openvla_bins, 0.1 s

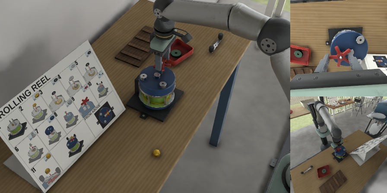R 62 -124 1321, 0 68 73, -47 65 -60, 53. Camera 1056, 1 -68 -74

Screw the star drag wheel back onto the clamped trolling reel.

128 128 128 128 128 128 31
